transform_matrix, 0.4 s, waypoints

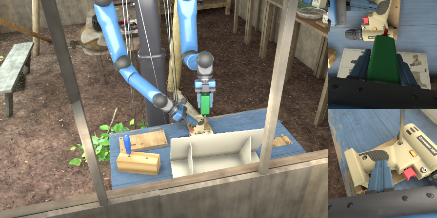R 400 207 882, 16 78 -61, 98 -21 -1, 0. L 460 251 1035, 21 -2 -98, 9 100 0, 46. Base. Camera 1677 48 1854, -83 0 -56, 5 100 -7
right matrix: 0.134 0.978 0.158 0.400 0.596 -0.207 0.776 0.207 0.792 -0.009 -0.610 0.882; gripper: 0.000
left matrix: -0.973 0.090 0.214 0.460 0.088 0.996 -0.020 0.251 -0.215 -0.001 -0.977 1.035; gripper: 0.046
base: 0.000 0.000 0.000

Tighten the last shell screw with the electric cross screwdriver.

right matrix: 0.134 0.979 0.157 0.401 0.597 -0.206 0.775 0.210 0.791 -0.010 -0.612 0.880; gripper: 0.005
left matrix: -0.970 0.117 0.214 0.461 0.114 0.993 -0.027 0.252 -0.215 -0.002 -0.977 1.053; gripper: 0.036
